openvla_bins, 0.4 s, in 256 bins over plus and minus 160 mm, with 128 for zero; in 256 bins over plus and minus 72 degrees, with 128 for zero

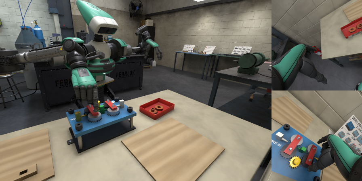R -173 49 513, -3 93 36, 58 31 -76, 61, tips 15 -6 124, 15 99 125, 7 43 70, -10 40 62, -22 40 56. L 126 -249 1005, -2 93 36, -84 -21 50, 96, tips 15 12 123, 21 -106 124, 4 -106 125, -13 -107 122, -28 -104 102. Base. Camera 383, 3 -93 -36

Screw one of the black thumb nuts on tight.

129 127 128 128 128 128 157 128 131 128 128 126 128 128 129 129 128 128 131 128 127 132 128 128 128 128 128 128 255 128 128 128 128 128 128 128 128 128 128 128 128 128 128 128 128 128 128
